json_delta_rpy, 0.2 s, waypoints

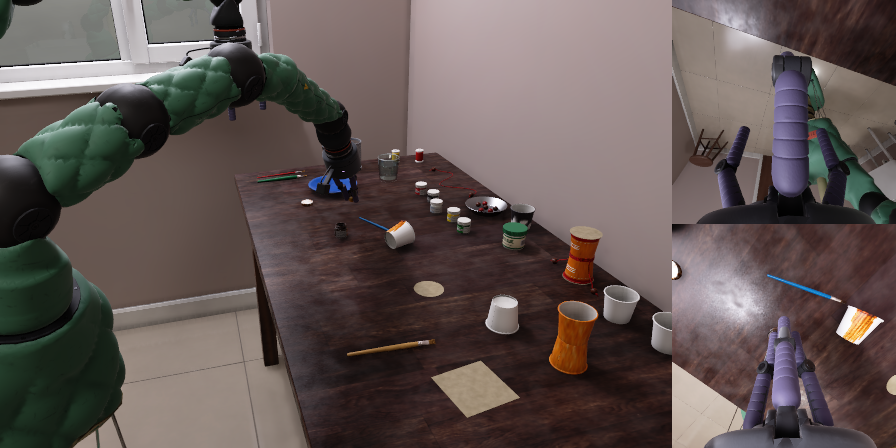R 810 -238 108, 42 2 -91, 45 -87 20, 15. L 582 -92 348, 0 0 -100, 0 -100 0, 102. Camera -306 -861 624, 78 47 -42, 51 -86 -3

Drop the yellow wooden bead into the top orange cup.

{"right": {"position": {"x": -23.3, "y": -44.6, "z": 18.8}, "rotation": {"roll": 0.0, "pitch": 0.8, "yaw": -9.5}, "grip": 0.09}, "left": {"position": {"x": 0.1, "y": 0.1, "z": 0.0}, "rotation": {"roll": 0.0, "pitch": -0.1, "yaw": 0.0}}}
